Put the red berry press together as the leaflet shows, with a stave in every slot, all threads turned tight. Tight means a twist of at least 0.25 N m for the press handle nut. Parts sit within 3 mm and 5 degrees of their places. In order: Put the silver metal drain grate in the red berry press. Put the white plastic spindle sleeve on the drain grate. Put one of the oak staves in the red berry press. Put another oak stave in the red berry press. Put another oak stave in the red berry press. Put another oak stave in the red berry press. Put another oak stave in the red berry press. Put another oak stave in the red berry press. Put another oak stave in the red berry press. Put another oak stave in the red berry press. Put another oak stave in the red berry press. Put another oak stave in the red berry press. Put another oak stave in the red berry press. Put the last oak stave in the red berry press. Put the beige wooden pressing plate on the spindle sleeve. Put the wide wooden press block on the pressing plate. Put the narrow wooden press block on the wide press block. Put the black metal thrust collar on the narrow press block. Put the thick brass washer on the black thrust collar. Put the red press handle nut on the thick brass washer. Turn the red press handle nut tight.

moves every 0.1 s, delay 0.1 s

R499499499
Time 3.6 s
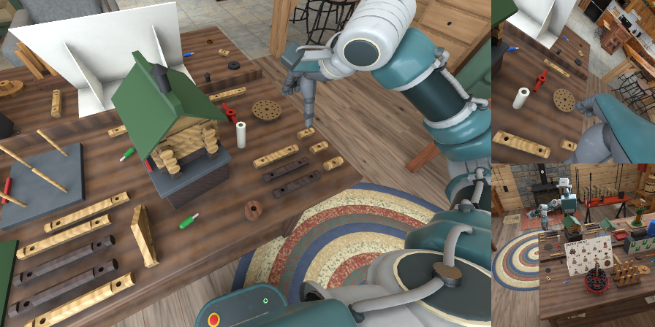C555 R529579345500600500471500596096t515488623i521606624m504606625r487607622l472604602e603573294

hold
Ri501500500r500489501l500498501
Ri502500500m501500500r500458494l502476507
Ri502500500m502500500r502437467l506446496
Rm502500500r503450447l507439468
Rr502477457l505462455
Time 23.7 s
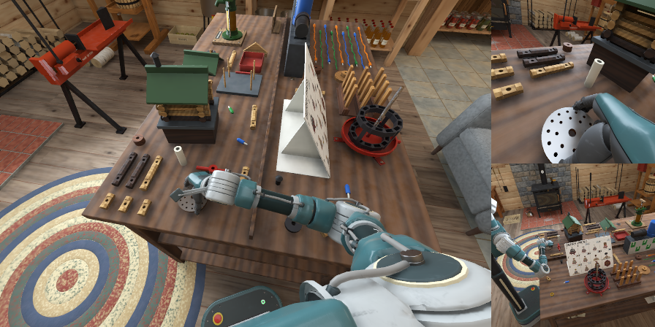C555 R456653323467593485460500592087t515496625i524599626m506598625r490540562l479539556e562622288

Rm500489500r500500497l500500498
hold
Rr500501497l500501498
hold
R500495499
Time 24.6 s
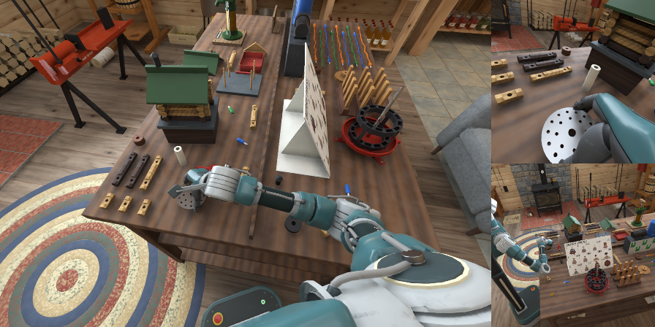C555 R456647323467593486460500592087t515496625i524599626m506597626r490541557l478541552e562621290

R505444500500502500500e493485521
R510446499500502500500e496484520
R518448499500502500500e503482518
R525451500500502500500
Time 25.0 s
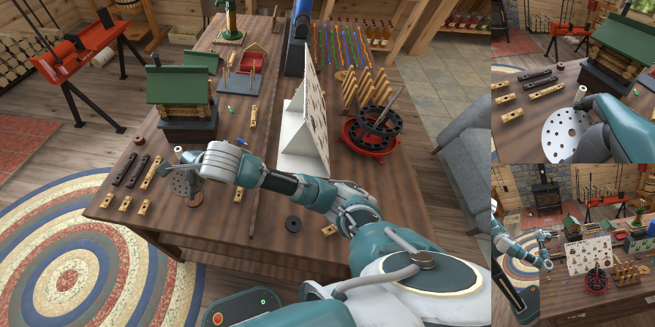C555 R458624323466593487462500593087t515496625i524599626m506597626r490542556l478542551e560615299

R531455501500502499500
R536460501500502499500
R541464502
R544468503500501500500
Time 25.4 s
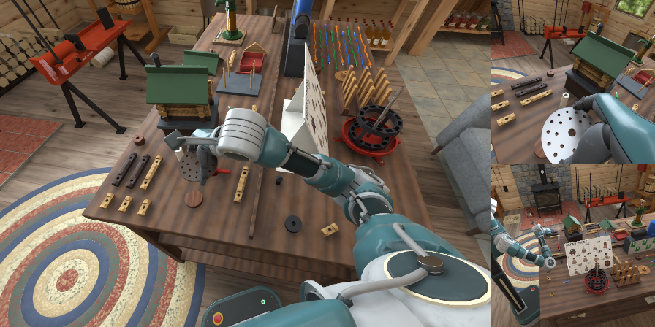C555 R471606324466593488465500594087t515496625i524599626m506597626r490542556l478542551e566607304

R546470506500502500500
R547473509
R547476512500502500500
R548480514
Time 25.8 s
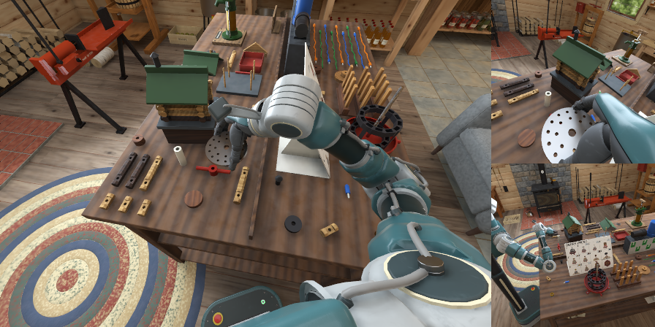C555 R490593326466593489467500595087t515496625i524599626m506597626r490542556l478542551e581598301

R548483517500502500500
R548485519
R547487521500502500500
R547488522
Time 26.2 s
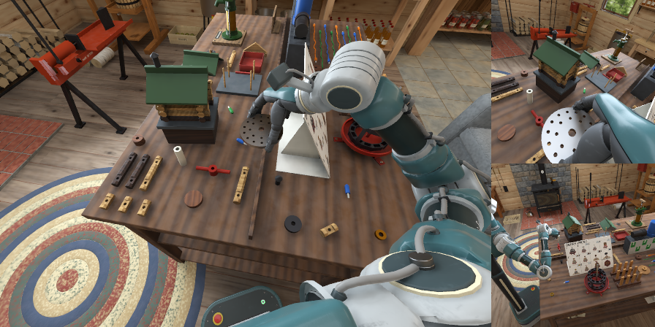C555 R511586334465593489470500595087t515496625i524599626m506597626r490542556l478542551e599589290

R547489523500502499500e521488476
R548489522500502499500e513495481
R548489522500502500500e509498485
R547489522500502500500e506497490
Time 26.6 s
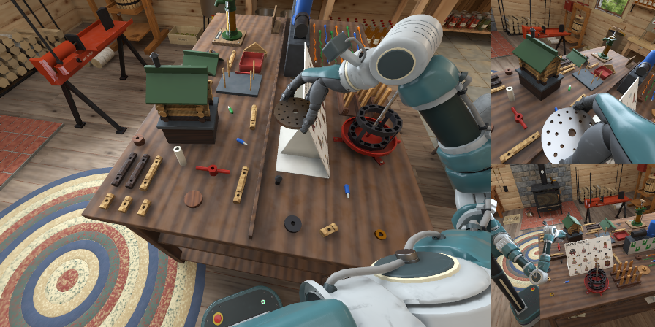C555 R531582343465593490472500596087t515496625i524599626m506597626r490542556l478542551e607583281

R547489522500502499500
R548488522501502499500
R548489522500502500500
R548489522500502500500
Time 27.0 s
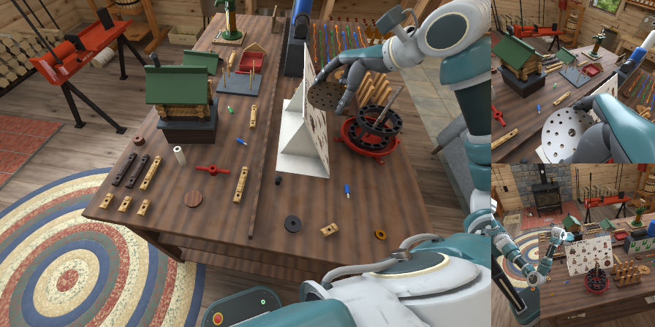C555 R552578353465593491475500597087t515496625i524599626m506597626r490542556l478542551e609581277

R547488522500502499500
R547488522501502499500t502521502i498487502m501490500r500501500
R548488522501502499500
R548489521501502500500
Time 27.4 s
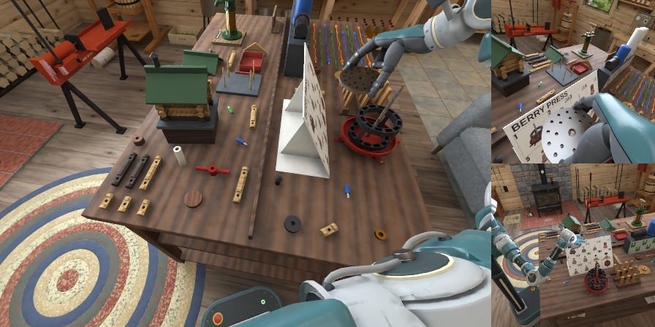C555 R572573363465593491477500597087t515496625i524599626m506597626r490542556l478542551e611575278

R546489520500503500500
R545490520
R546492520501502499500
R547497521501502500500
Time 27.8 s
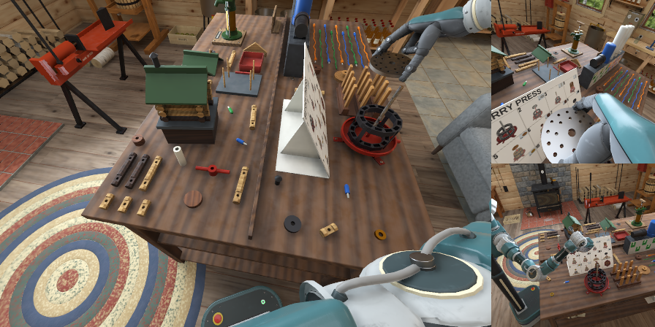C555 R592569372464593492480501598087t516496625i523599626m506597626r490543556l478542551e611567283

R545508520500503500500
R540520519t500522502
R529535514500502499500
R518544508
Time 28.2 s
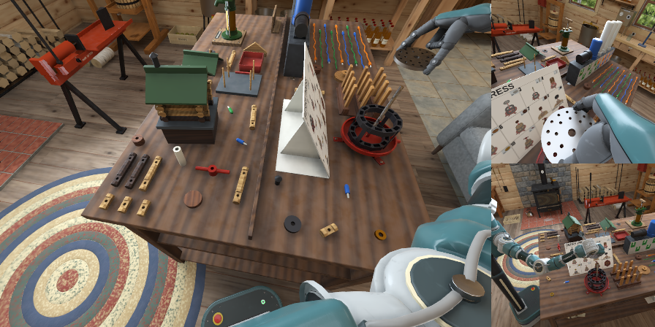C555 R612572381463593493483500599087t516496625i523599626m506597626r490543556l478542551e604563294

R509542502501502498500
R502531500
R499516498
R498504498500500500500
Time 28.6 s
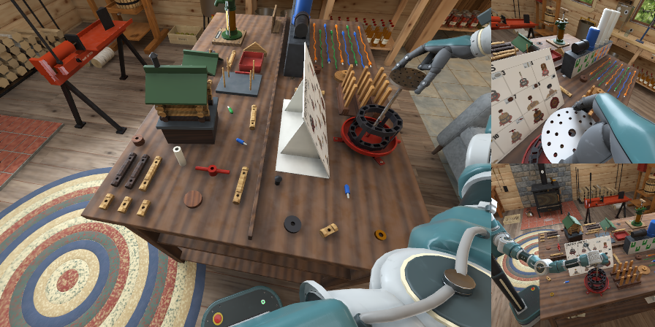C555 R617589384464593495485500599087t515496625i523599626m506597626r490543556l478542551e603568293

hold
hold
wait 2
R498499497
R497499496
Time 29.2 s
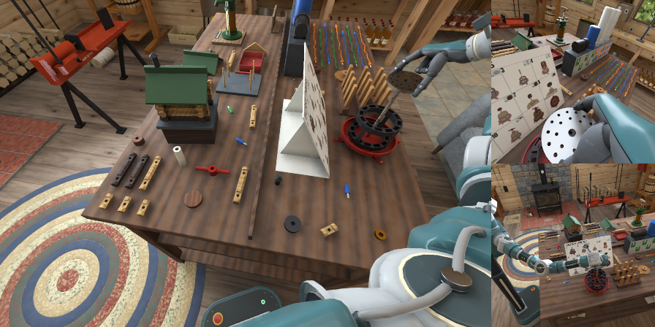C555 R617590384464593494485500599087t515496625i523599626m506597626r490543556l478542551e603568293

hold
hold
hold
R499500498499500502500
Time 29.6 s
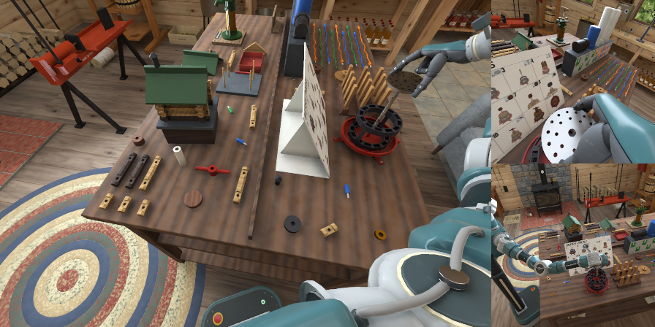C555 R617590384464593494485500599087t515496625i523599626m506597626r490543556l478542551e604568293

R499502498498500505500
R499503499498500506500
R499503498499500505500
hold
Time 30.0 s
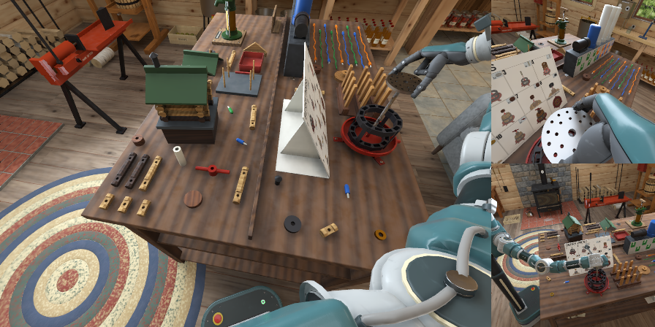C555 R617592384459591492485502599087t515496625i523598626m506597626r490543556l478542551e602567296

R498501497
R498501497
R498503497
R498504497
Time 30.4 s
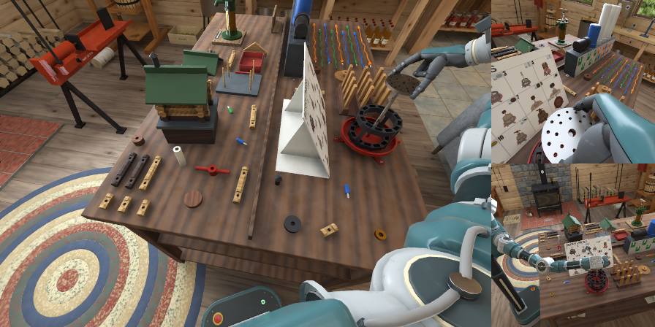C555 R617593384457590492485501599087t515496625i523599626m506597626r490543556l478542551e601567296

R498505497
hold
hold
hold
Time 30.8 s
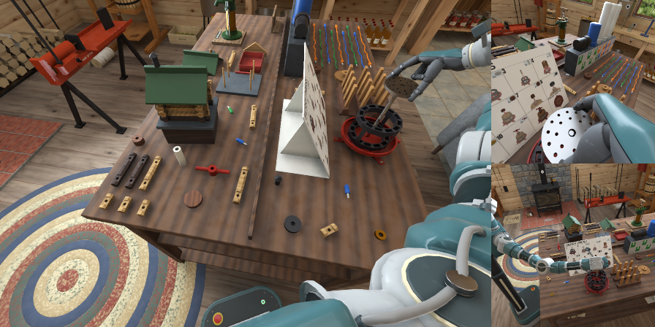C555 R617595384457590492485501599087t515496625i523599626m506597626r490543556l478542551e601568296

hold
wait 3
R498513496
R497527496
R498538497
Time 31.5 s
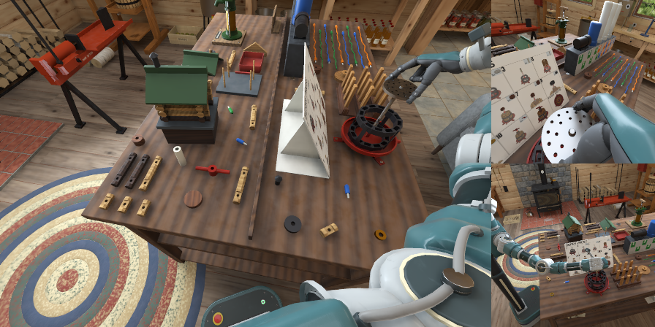C555 R617598384457590492485502599087t515496625i523599626m506597626r490543556l478542551e602569295

R498540498
R498539498
R498533497t501516502i499490501m500493500
R498524497t500505501i500497501m500497500
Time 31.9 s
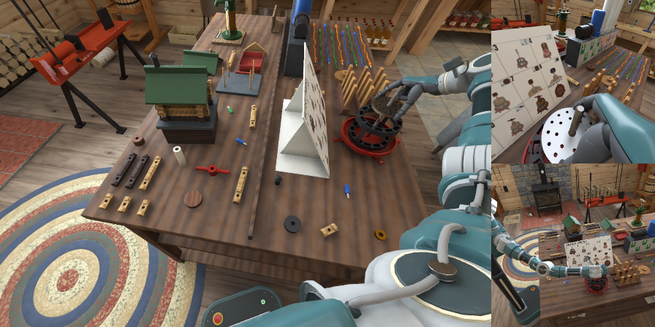C555 R617615384457590492485501599087t515496625i523599626m506597626r490543556l478542551e600575294

R498514497t500499500i500501500m500501500
R498505497500500500500t500499500i500501500
Rt500499500i500502500m500502500
Rt500498500i500503500m500503500
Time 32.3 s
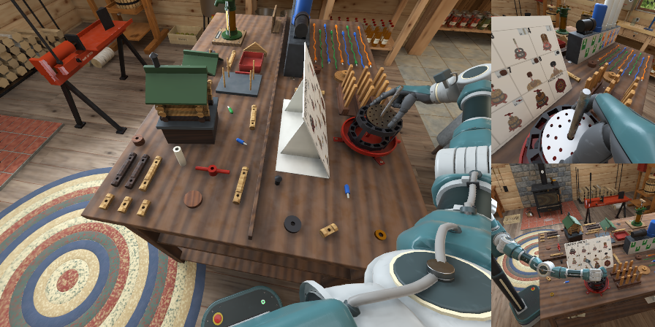C555 R617621384457590492485501599090t515494625i523600626m506598626r490543556l478542551e599578295

Rt500495499i500504499m500508500r500499501l500499501
Ri500503499m501510500r500497503
Rt501496499i500503499m501511499r500498506l501498505
Rm500511499r500499504l501499503
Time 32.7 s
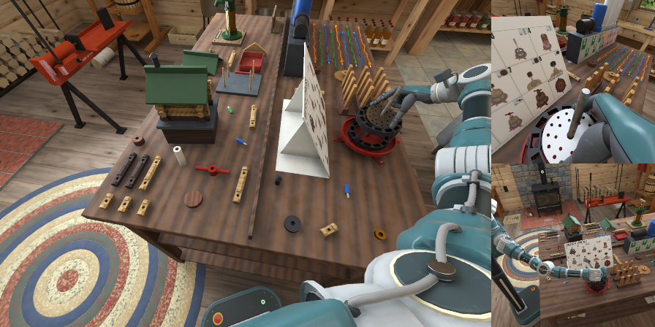C555 R617621384457590492485502599096t515490624i523602625m506605626r490540558l478541552e599577296

R498495497m500501499r500500503l501499506
R498482497t500499500m500497500r500500502
R498467496r500500502l501499504
R498456496r500500502l500500502
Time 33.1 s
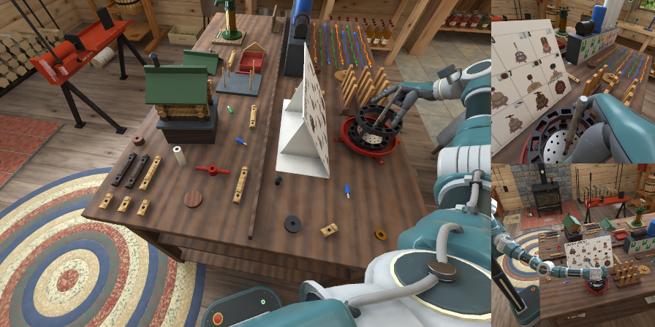C555 R617616384457590492485502599096t515488623i524606624m507607625r490540563l479539558e599577295

R496450496r500500502l500500501
R489450496r500500502e506485498
R479458495r500500502e508493492
R465473493
